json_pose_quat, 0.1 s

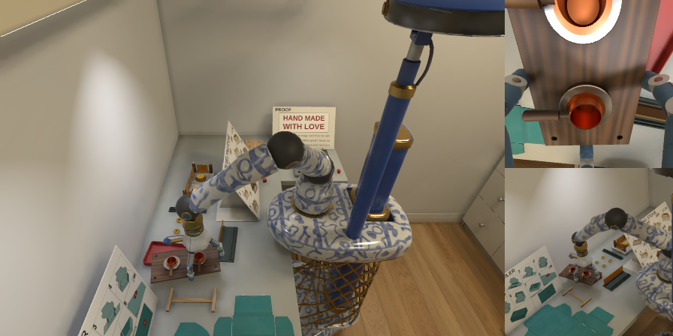R 463 216 117, -6 -1 -100, -33 -94 3, 121, tips 0 -75 147, 59 33 148, -57 29 148. Base. Camera 308 827 993, -1 -78 -62, -100 1 1
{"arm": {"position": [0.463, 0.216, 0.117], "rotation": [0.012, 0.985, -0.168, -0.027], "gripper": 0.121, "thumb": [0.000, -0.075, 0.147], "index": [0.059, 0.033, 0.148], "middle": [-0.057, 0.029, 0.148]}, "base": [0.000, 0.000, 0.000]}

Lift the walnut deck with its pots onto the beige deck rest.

{"arm": {"position": [0.451, 0.257, 0.118], "rotation": [0.008, 0.975, -0.219, -0.025], "gripper": 0.106, "thumb": [0.002, -0.055, 0.150], "index": [0.041, 0.012, 0.148], "middle": [-0.049, 0.023, 0.149]}}
